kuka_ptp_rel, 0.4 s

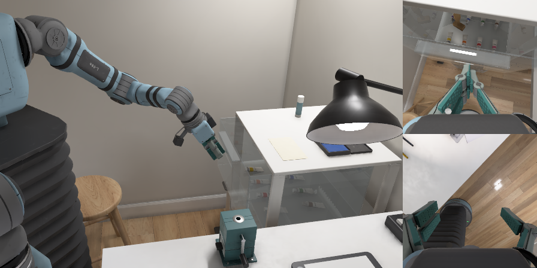R joints 70 0 46 0 -115 0, 553 -212 319, 0 0 -100, 0 -100 0, 120. L joints 2 47 104 19 -88 64, 380 504 183, 30 44 -85, 83 -56 0, 0. Torso joints 346. Camera 861 -308 773, -49 73 -49, 83 56 2

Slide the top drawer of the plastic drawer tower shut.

R: PTP_REL {A1 -0.11, A2 0.00, A3 0.31, A4 -0.01, A5 -0.18, A6 0.01}
L: PTP_REL {A1 12.33, A2 -1.88, A3 -16.23, A4 2.37, A5 1.49, A6 -10.10}
L: GRIP(0.3)
